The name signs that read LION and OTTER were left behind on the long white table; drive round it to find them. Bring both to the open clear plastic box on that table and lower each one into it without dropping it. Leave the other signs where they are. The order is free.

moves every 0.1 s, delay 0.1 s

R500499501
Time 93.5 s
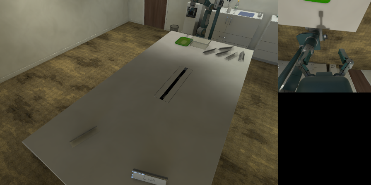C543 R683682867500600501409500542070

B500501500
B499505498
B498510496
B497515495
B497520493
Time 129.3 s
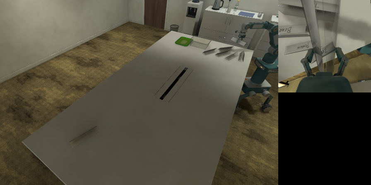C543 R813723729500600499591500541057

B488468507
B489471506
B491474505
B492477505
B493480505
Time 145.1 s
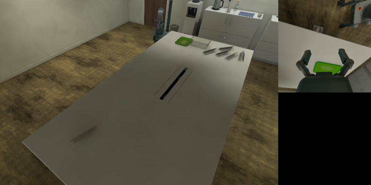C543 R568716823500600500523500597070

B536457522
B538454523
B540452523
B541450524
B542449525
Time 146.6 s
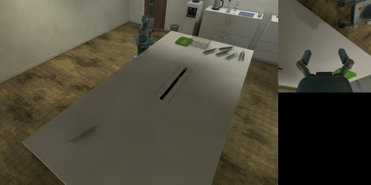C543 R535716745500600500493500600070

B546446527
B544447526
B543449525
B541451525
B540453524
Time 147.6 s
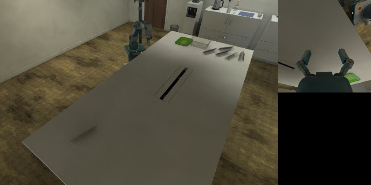C543 R526716693500600500475500597070

B525469516
B523472514
B521475512
B518479511
B514482509
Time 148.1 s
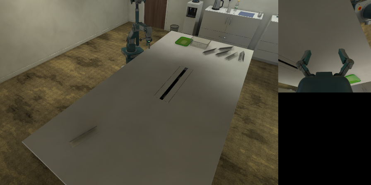C543 R525716677500600500470500595070

B511486507
B508490505
B505494503
B502497501
hold
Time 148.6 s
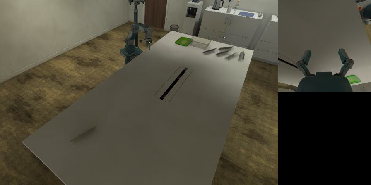C543 R525716672500600500468500595070

hold
hold
hold
hold
hold
B501497501
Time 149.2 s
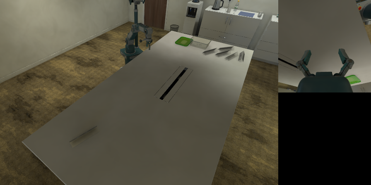C543 R525716672500600500468500595070

B502493501
B504489502
B505485503
B507482503
B508478504
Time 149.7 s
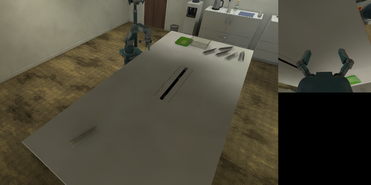C543 R523716668500600500467500594070

B509475505
B510472505
B511468506
B513465507
B514462507
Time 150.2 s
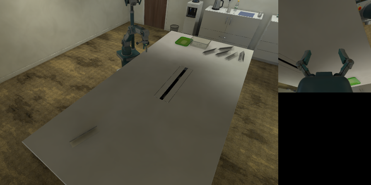C543 R516716658500600500466500594070

B515459507
B516455508
B517452509
B518450510
B519448510
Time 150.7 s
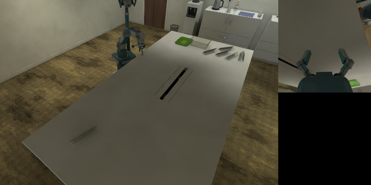C543 R505716641500600500463500593070

B520446510
B520444511
B521441511
B522439511
B523437512
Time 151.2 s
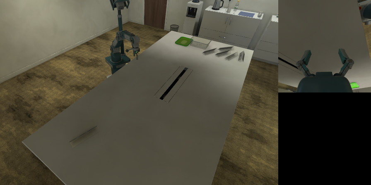C543 R491716618500600500459500591070

B524435512
B524434512
B525433513
B525432513
B525431513
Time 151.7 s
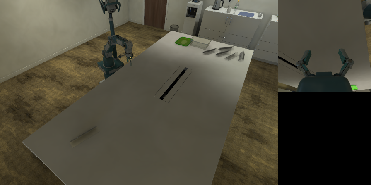C543 R475716590500600500455500589070

B525430513
B526430513
B526430513
B526429513
B526429513
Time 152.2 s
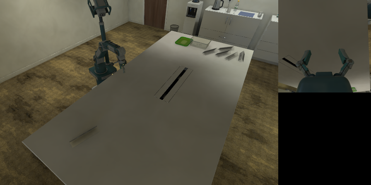C543 R460716556500600500450500586070

B525431513
B525431514
B525432513
B525432513
B525433512
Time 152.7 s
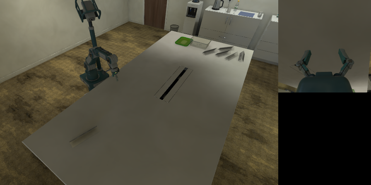C543 R446716525500600500445500584070

B524434512
B523436512
B523437512
B522439512
B521442511
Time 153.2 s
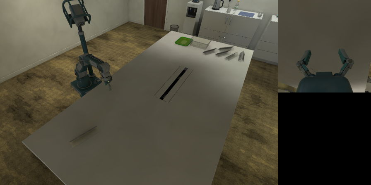C543 R436716495500600500442500581070

B520445510
B520447510
B519448510
B518451509
B516453509
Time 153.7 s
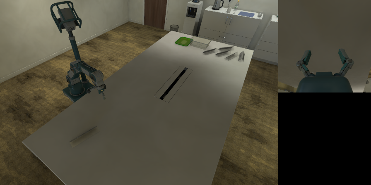C543 R428716472500600500439500579070

B515457508
B514460507
B514463507
B513466507
B511469506
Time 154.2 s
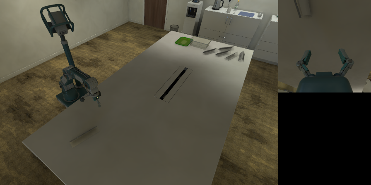C543 R422716450500600500436500577070

B509473505
B508476504
B508479504
B506483503
B505487502
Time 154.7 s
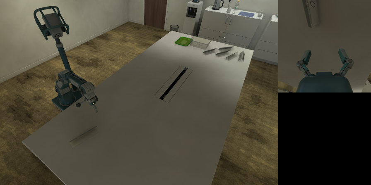C543 R419716438500600500435500576070

B503491502
B502494502
hold
hold
hold
